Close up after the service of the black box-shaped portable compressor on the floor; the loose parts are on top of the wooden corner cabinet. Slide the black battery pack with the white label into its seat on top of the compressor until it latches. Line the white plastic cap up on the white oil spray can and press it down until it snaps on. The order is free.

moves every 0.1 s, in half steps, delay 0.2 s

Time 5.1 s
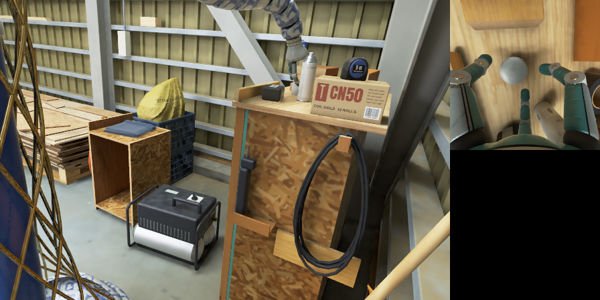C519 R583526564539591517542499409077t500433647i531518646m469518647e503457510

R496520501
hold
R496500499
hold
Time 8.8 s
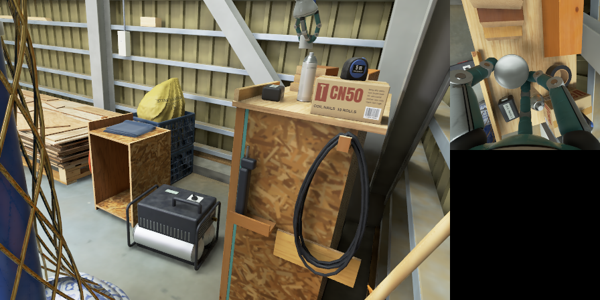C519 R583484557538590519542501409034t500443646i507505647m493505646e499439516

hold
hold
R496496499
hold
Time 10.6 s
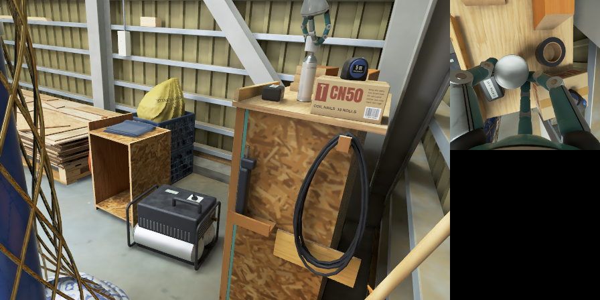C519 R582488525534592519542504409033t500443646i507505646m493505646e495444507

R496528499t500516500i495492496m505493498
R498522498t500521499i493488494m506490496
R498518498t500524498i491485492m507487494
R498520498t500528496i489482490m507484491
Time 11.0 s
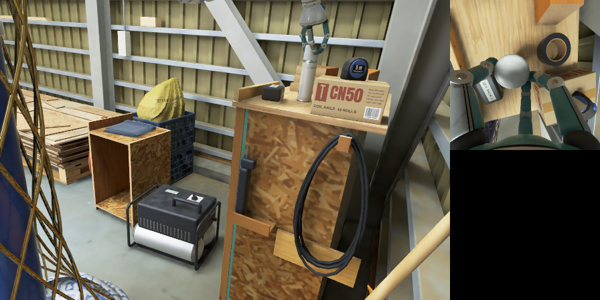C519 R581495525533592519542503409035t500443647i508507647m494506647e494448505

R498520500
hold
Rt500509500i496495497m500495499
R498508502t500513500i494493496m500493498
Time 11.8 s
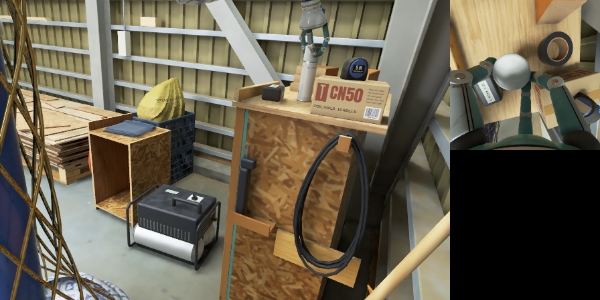C519 R581497524533592519542504409035t500442646i507507647m493506646e494449505

hold
R496490499
hold
Rt500506500i500495498m504496497
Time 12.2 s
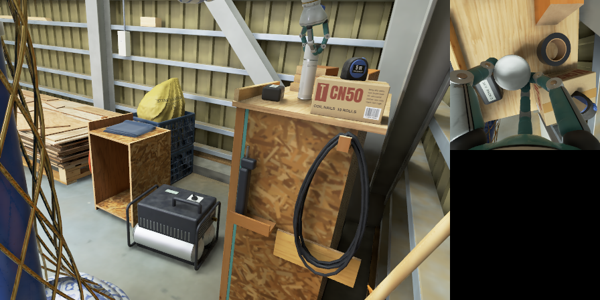C519 R581495525533592519542503409034t500443647i505507647m491506647e494448506

Rt500509499i501491497m507494495
Rt500514499i501488495m509492493
Rt500519498i498484493m510489491
Rt500524498i495483492m510487491
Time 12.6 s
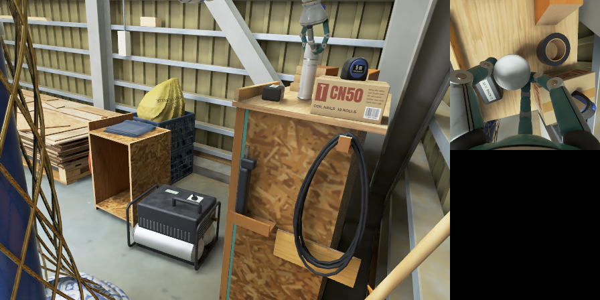C519 R581495525533592518542503409036t500442647i507507647m493506647e494448506

R496500499t500529496i492481491m509485491
R496504499
R496510499
R498512498
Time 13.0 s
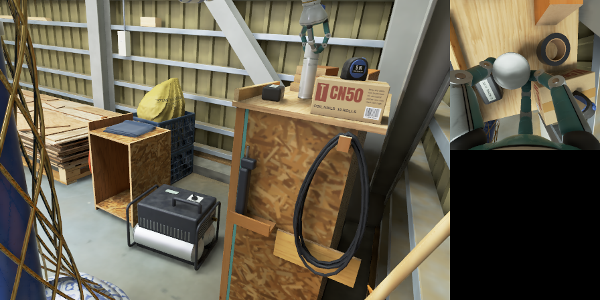C519 R581495525533592518542503409035t500442646i509505646m495505645e494448506

R498510498
R496504499
Re504510497
Rt500510501i493496498m499496501
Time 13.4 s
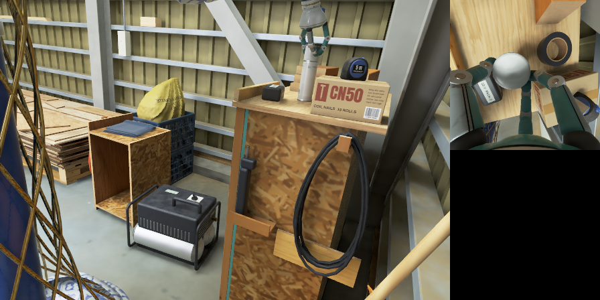C519 R582497525533592518541503409034t500442646i509505646m495506645e494449505

Rt500515501i490494497m498493501
Rt500519500i489493496m497491500
Rt500506501i500499498m493498500
R496500501t500497503i509503500m491503500
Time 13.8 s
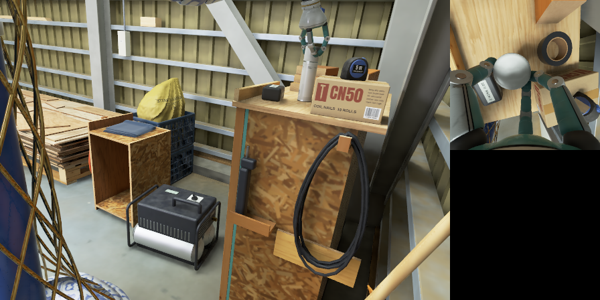C519 R581497524533592518541503409035t500443647i507507647m494507647e494450505

Rt500497502i510501499m492504499
Rt500495501i511499499m493506499
R498498498t500489500i510501499m493506499
Rt500489499i509505499m490507500
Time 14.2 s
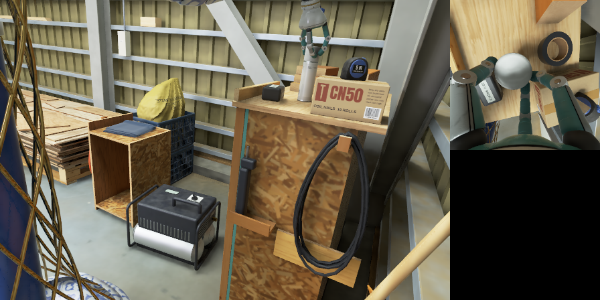C519 R581497525533592519542503409045t500441649i512510647m486509647e494450505

Rt500489498i511509501m488507501
Rt500490498i512509502m487507501
Rt500492499i514508501m487506500
Rt500494499i512506500m489504500
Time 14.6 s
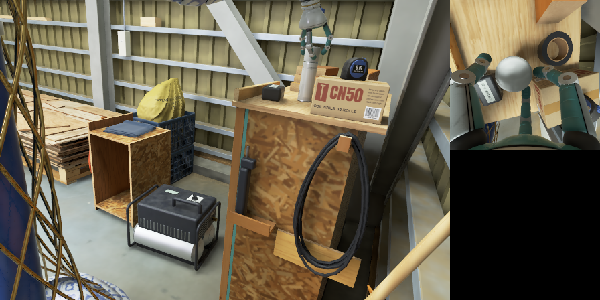C519 R581497525533592519542503409069t500429648i523514646m476516647e494450505

Rt500494499
Rt500495499
hold
hold
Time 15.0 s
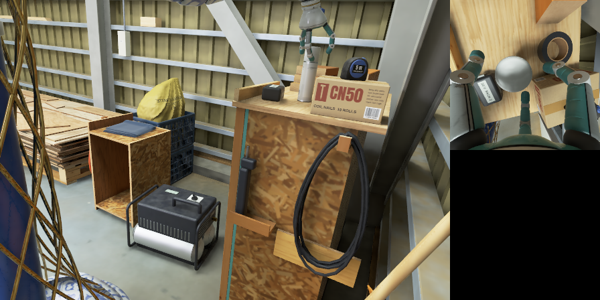C519 R581497524533592519542503409096t500419647i537522647m463522647e494450505

hold
R496484501
R496470499502500500500
R490452500504508501500
R484442501507516503500
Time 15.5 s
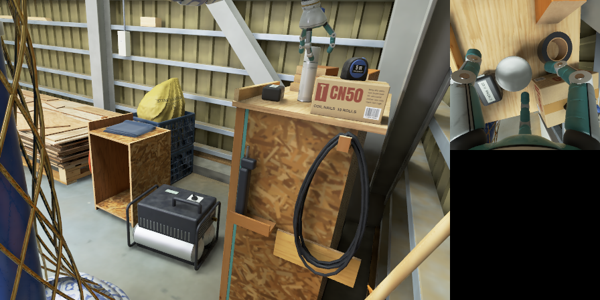C519 R581496524533592519542503409100t500416646i539523647m461523647e494450505

R478450502511528506500
R472464501514536510500t500501500
R468480502516540511500
R468486502516542511500
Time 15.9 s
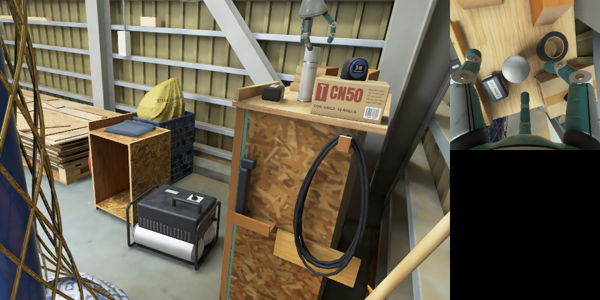C519 R579488525534592520531509405100t500416646i539523647m461523647e493445507

R469490499516542511500
R470490501516542511500
R468492502514542512500
R468492502514542512500t500499500
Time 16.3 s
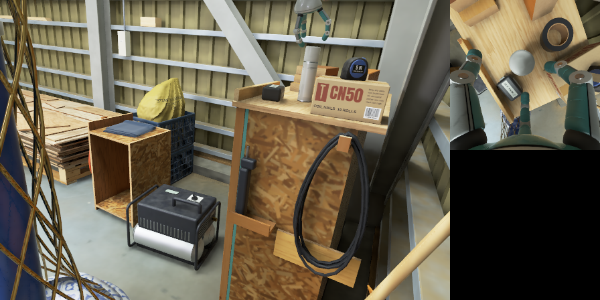C519 R574486525532592521506520402099t500417646i539523647m461523647e489442509

R468492502514544510500
R468492502516544509500
R468492502516542511500
R469490499516542511500
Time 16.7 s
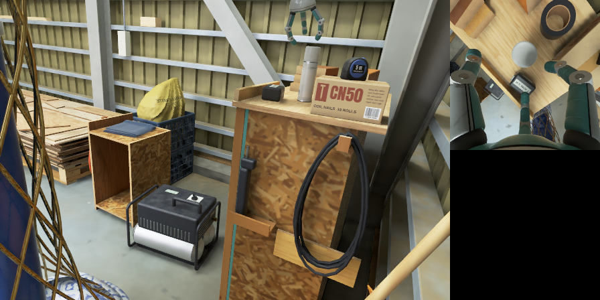C519 R569485525532593521479528406100t500416646i539523647m461523647e485441512

R470490501514542512500
R470492501514542512500
R470494501514542512500
R468496502514542512500
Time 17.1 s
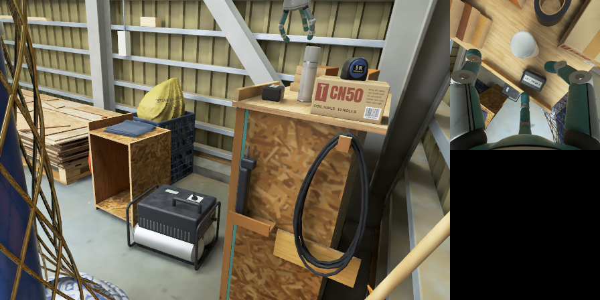C519 R564484525531593522455535418100t500416646i539523647m461523647e480439513

R468498502514542512500
R468500502514542512500
R468504502514542512500
R468508502514544512500
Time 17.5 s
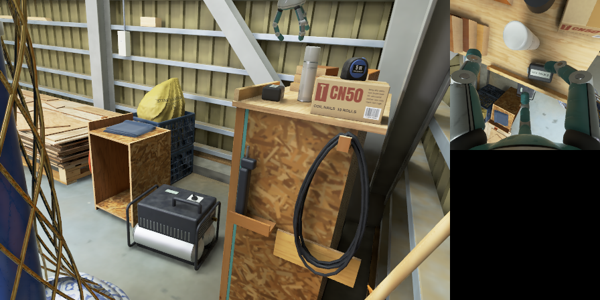C519 R559483526530593523433537436100t500416646i539523647m461523647e475437515

R467512500514544512500e490548502
R468516502514542512500e489554498
R468520502514542512500e487544498
R468524502515544514500e475522498
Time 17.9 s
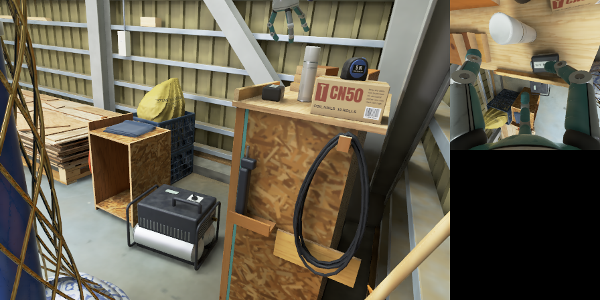C519 R554485526529593523417537458100t500416646i539523647m461523647e471437516

R467532500515544514500e473520497
R467538500514542512500e474534492
R470546501514542512500e472538491
R470554501514542512500e472534491
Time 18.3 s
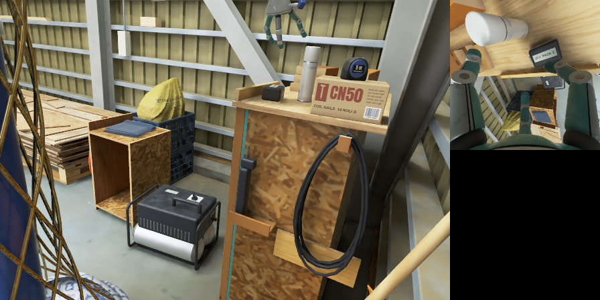C519 R549490527528593524407532484100t500416646i539523647m461523647e467443516

R468568504514542512500e467546485
R468580502514542512500e466558480
R468592502512540512500e469570475
R472592501512536510500e471564475
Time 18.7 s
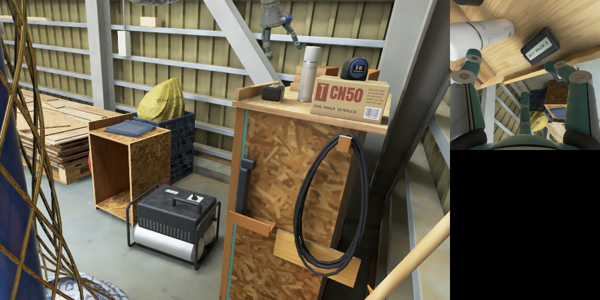C519 R545501527528593525404526511100t500416646i539523647m461522647e462450514

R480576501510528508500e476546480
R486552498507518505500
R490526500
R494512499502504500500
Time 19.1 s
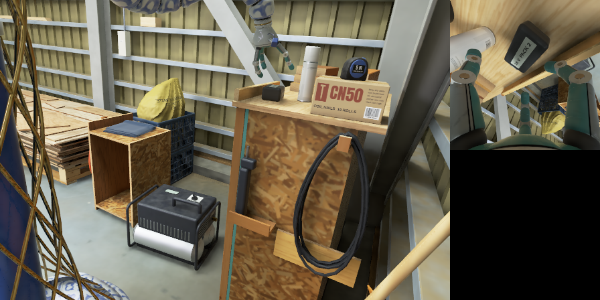C519 R541516527527593525407518532100t500416646i539523647m461522647e457461510

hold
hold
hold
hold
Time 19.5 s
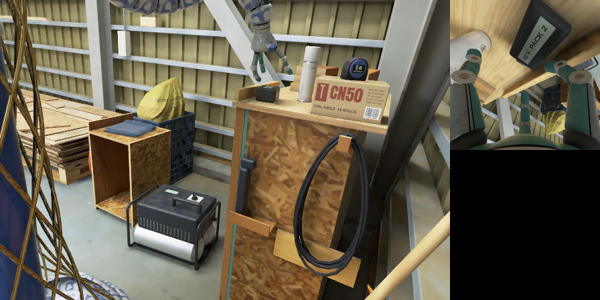C519 R540519527527593526408517535100t500416646i539523647m461522647e455462509

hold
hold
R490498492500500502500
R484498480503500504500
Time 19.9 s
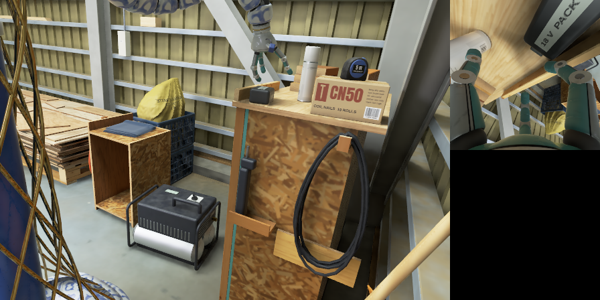C519 R540519527527593526408517535100t500416646i539523647m461522647e455462509

R472498458503500508500
R461498440506498509500
R453498427506498511500e495506470
R449500426506496513500e496510466
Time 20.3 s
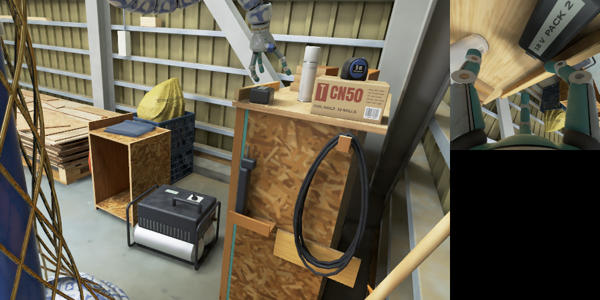C519 R538518523525593527407515535100t500416646i539523647m461522647e455462508

R461498438506498509500e501510471
R470498458503498508500
R484496478
hold
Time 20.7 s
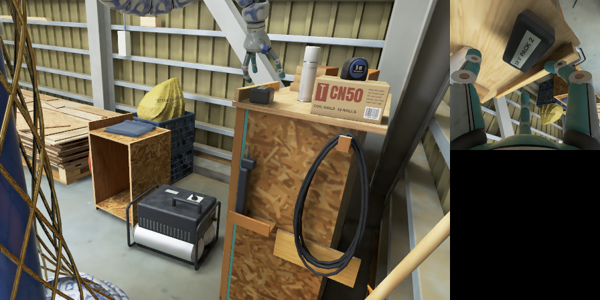C519 R530519511519593531406508534100t500416646i539523647m461522647e453463503

hold
hold
hold
hold
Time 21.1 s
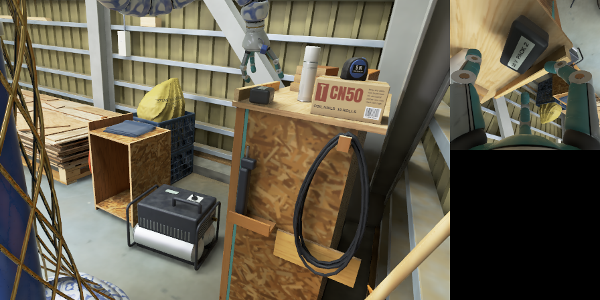C519 R529519510518593531406506534100t500416646i539523647m461522647e453463502

R498498498
R497500496
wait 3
Ri494496500m506496500
hold
hold
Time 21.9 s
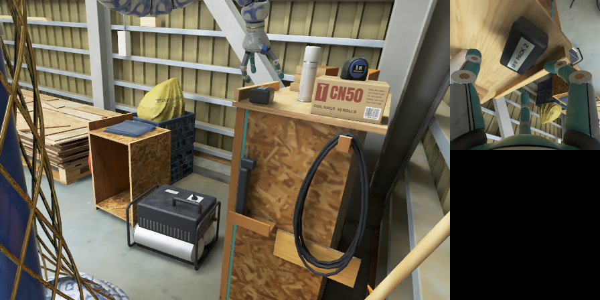C519 R529519509518593531406506534100t500416646i539523647m461522647e453464502

hold
hold
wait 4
R495506495500500502500
R492518491
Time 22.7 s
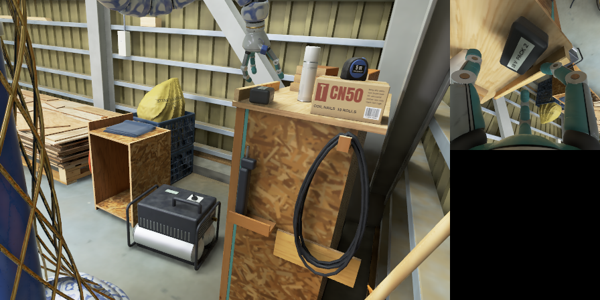C519 R529519509518593531406506534091t500416646i533519647m467519647e453464502

R492532487
R491542485
R492544487
R495542493
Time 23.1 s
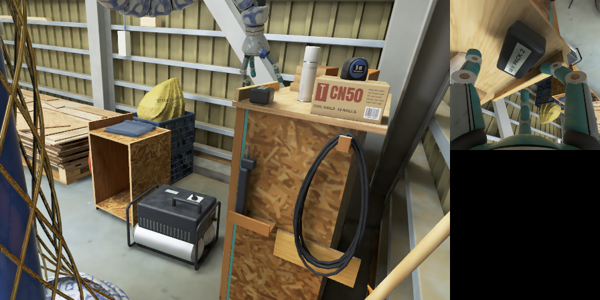C519 R528523508517593531406505534091t500416646i533519647m467519647e453465501

R497540496
R500536498e500520490
R504526497
R509516494
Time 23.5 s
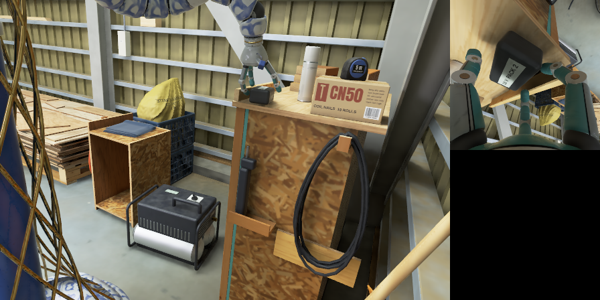C519 R528531507516593532406505534091t500416646i533519647m467519647e452467499

R507506495
hold
R502498498i500498500m501499499
hold
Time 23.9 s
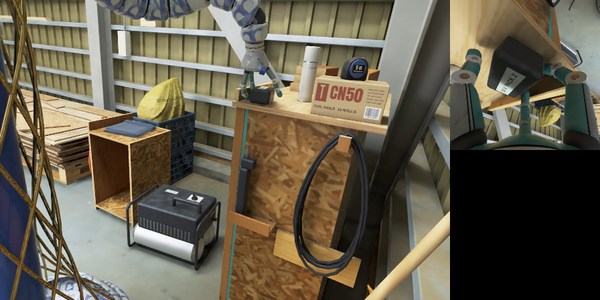C519 R529534506516593531406505534091t500416646i533520647m467519647e453470498

Ri499497499m501498498
Ri499496499m501497499
R498498498
Rm500497501
Rt500508501i492496503m507495503
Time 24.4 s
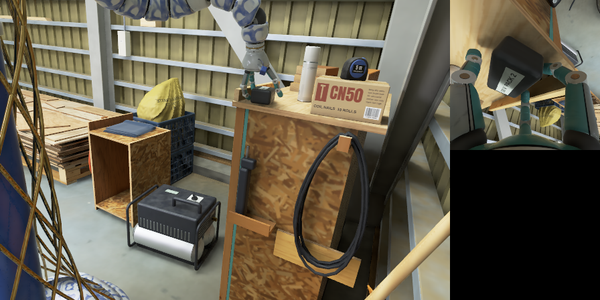C519 R530534506517593531406505534090t500416646i533518646m468519646e453470498

Rt500510502
Rt500511502
Rt500513501i499498501m502497500
Rt500513501i502498501m498498500
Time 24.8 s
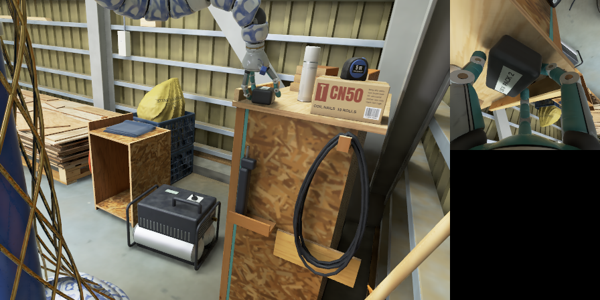C519 R530534506517593532406505534077t500424648i528515649m472516649e453470498

Rt500515500i504498500m497498500
Rt500518500i505498500m496498500
hold
hold
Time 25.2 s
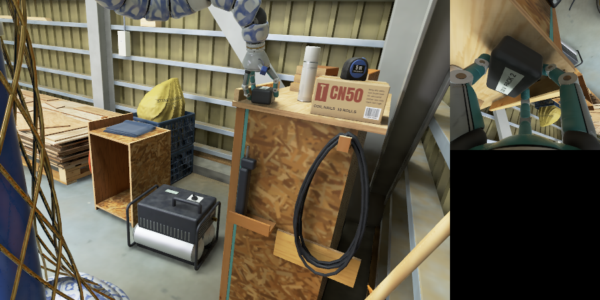C519 R530534506516593532406505534073t500433647i528517650m471518649e454470498

Rt500519498
Rt500522498m498495500
Ri503493500
Rm499492499
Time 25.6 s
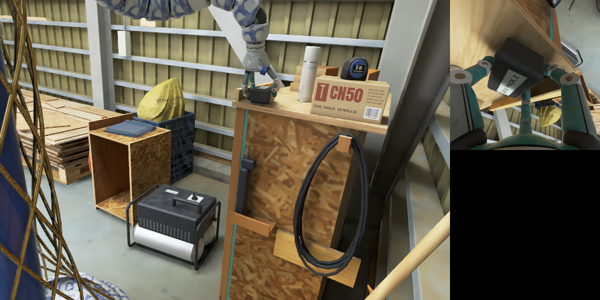C519 R530534506516593532406505534072t500439646i529521650m470521649e454470498

Rt500517499i502490499m499491499
hold
R496490501
R498478500
R498456502
R503434504
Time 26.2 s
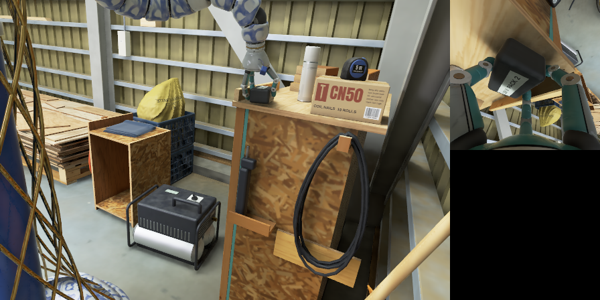C519 R530533506516593532406505534072t500441646i529522650m470522649e453470498

R506422513502500500500e519470515
R508420523
R508436521
R507454517e515470518
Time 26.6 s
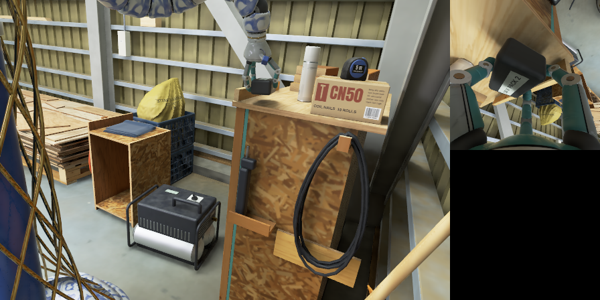C519 R531525507517593532406505534072t500441646i529522650m471522649e455466500

R503474508e508476513
hold
hold
hold
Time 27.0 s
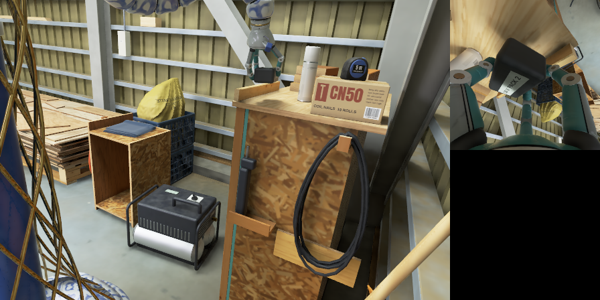C519 R532516510516593532406505534072t500441646i529522650m471522649e458461503

R489490504498496498500
R480482514498490498500
R461472531494480499500e480476526
R441468549492470499500e468466538
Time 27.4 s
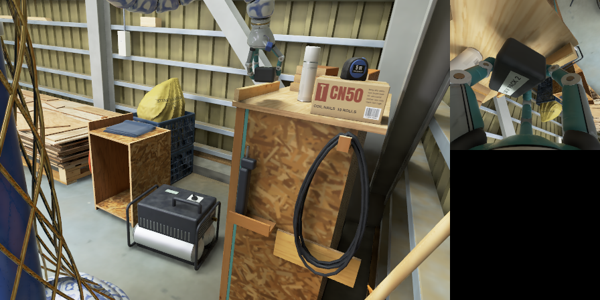C519 R532516510516593532406505534072t500441646i529522650m471522649e457460503

R421470569492464501500e448470541
R405476582492462501500e432480540
R397482587492464501500e423486538
R394488590492464501500e421486536
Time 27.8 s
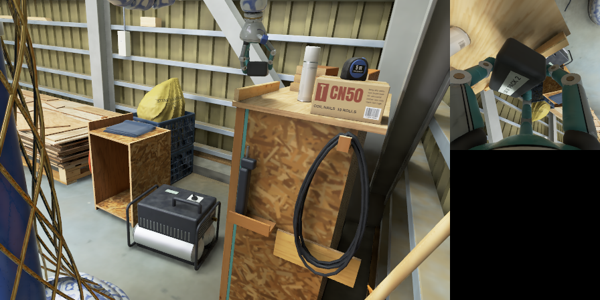C519 R523512518511595530402506519072t500441646i529522650m471522649e452456509

R392494590494466503500
R392496590494466503500
R391496588496466503500
R393496588496466503500e430492520
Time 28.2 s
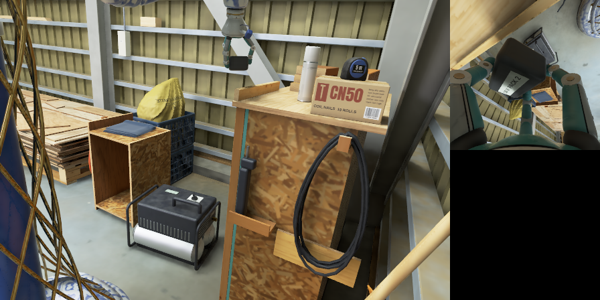C519 R506510533504596527400505497072t500441646i529522650m471522649e438453515

R392496590498466502500e434494520
R392496590498466502500e438492519
R392496590498466502500e440488519
R392494590499466504500e450492519
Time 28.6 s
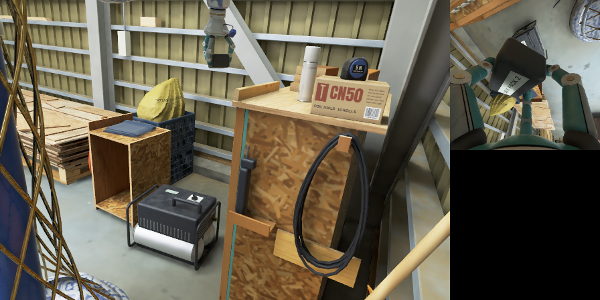C519 R488510549498597524403503477072t500441646i529522650m471522649e425452519

R394494590501468504500e456496518
R394494590501466504500e461496519
R396494589503466504500e467496522
R396494589503466504500e473496521
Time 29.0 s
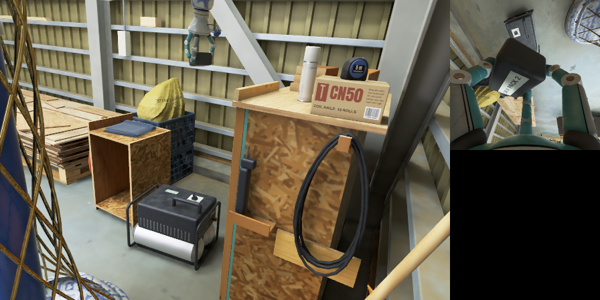C519 R469511564491597521409501458072t500441646i529522650m471522649e416451522

R394494591503468506500e479498522
R396492589503468506500e486498525
R394486590505468505500e489494530
R396480589507468507500
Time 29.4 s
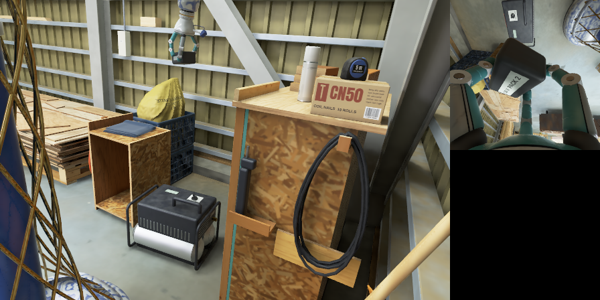C519 R451512580485597518420498440072t500441646i529522650m471522649e411451526

R394482590507468507500
R396490589507468507500
R401492586507466507500
R407492585510466508500
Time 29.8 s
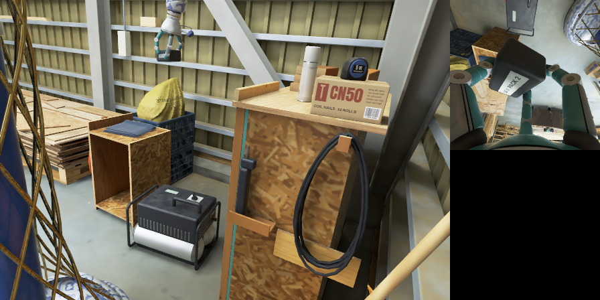C519 R432511595478596515433496426072t500441646i529522650m470522649e410450531

R414492576510466508500
R421492569510466508500e541514548
R438492553510472508500
R454492538510478508500
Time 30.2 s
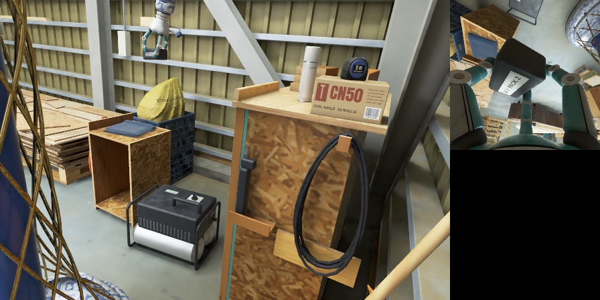C519 R415511610472595512450496413072t500441646i530522650m470522649e416447538

R474490525507486507500
hold
R498492502
hold
